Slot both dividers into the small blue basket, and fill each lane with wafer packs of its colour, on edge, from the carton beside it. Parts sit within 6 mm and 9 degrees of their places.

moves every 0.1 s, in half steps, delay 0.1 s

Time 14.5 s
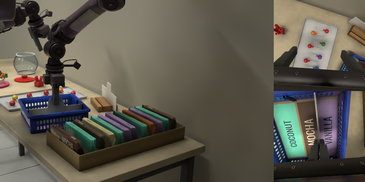C516 R426620601500600500544500410002e481510569 L401583686529593524574494433110e320566619

hold
hold
R498496500
R498478500
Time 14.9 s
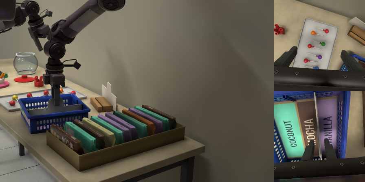C516 R426620601500600500544500410024e481510569 L401583686529593524574494433110e320566619

R500458502500498500526
R509448518500488500500
R519450539500478500500
R528466555498468500500
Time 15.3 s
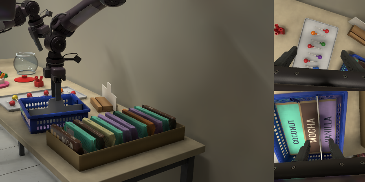C516 R427612603500600501548501412050e482505568 L401583686529593524574494433110e320566619

R536486567498460498500
R538494573500456498500
R538494573502456500500e491474536
R538494569500456500500
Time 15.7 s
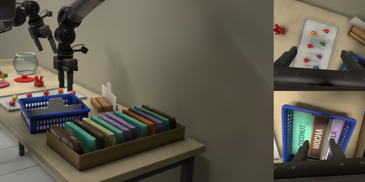C516 R435607617500600500571500429050e481500574 L401583687529593524574494433110e320566619

R538494569500456500500
R536494571502458500500
R538496571502458500500
R538496571500456500500
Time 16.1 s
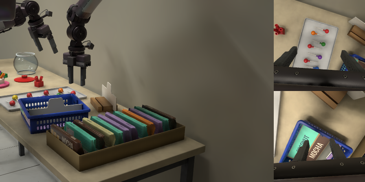C516 R444606633500600500590500457050e478495582 L401583686529593524574494433110e320566619

R538494571500456500500
R538494569500456498500
R538494569502456498500
R538494569502456500500
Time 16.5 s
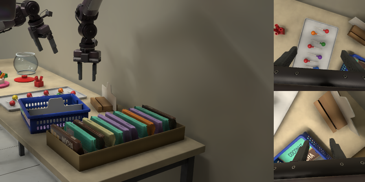C516 R453606649500600499599500489050e473493592 L401583687529593524574494433110e320566619

R538494569500458500500
R536494567500460500500
R532494561502462500500e459516543
R525496545502470498500e469528531
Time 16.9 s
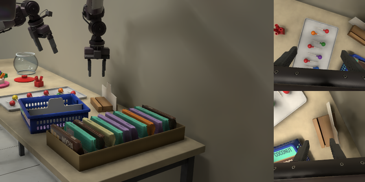C516 R461605665499600500598501521050e465493603 L401583686529593524574494433110e320566619

R515496526500482498500e475528521
R506496510500492500500e486516514
Re494506506
hold
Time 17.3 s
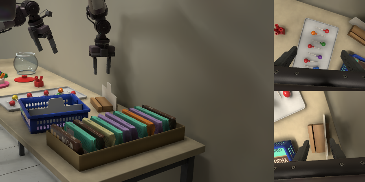C516 R465604672500600500593500536050e460497607 L400583687529593524574494433110e320567619

hold
R500500498
hold
R506502490500500500472
